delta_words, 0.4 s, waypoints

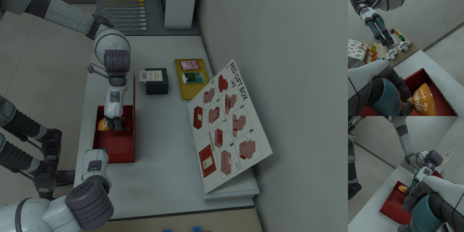R -176 759 373, -3 97 26, -8 -26 96, 32, tips 21 32 153, 30 84 154, 6 84 154. L -168 829 617, -1 100 1, -9 -1 100, 0, tips 21 -44 153, 30 -65 155, 5 -63 155. Base. Camera 953, 6 77 63, 100 -8 0

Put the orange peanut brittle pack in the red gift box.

R left 1 away 1 tipaway 0t500500500i500499500 L down 82 near 12 tipaway 0t502490497i499506498m501504498 B500500500
